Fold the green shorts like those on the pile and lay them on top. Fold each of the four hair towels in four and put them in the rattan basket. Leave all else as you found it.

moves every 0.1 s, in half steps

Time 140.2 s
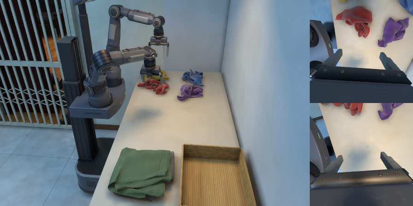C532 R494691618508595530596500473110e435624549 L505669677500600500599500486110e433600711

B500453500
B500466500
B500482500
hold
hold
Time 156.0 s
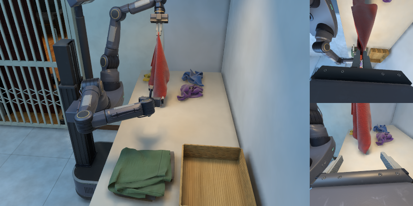C532 R495696582510531595599500490110e414685505 L505626655495587451599500490007e436601701

hold
hold
hold
hold
hold
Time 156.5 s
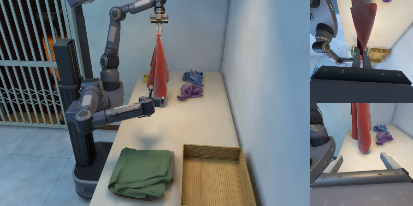C532 R495696582510531595599500490110e414685505 L505626655495587451599500490007e436601701

hold
hold
hold
hold
hold
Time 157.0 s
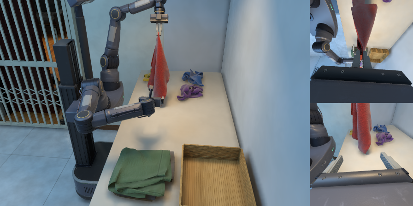C532 R495696582510531595599500490110e414685505 L505626655495587451599500490007e436601701

hold
hold
hold
hold
hold
hold
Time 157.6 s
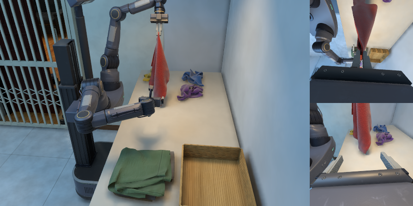C532 R495696582510531595599500490110e414685505 L505626655495587451599500490007e436601701

L504484516496490498500
L509472531492480499500
L513464541492476499500
L513466541492476501500
L513466541492476501500
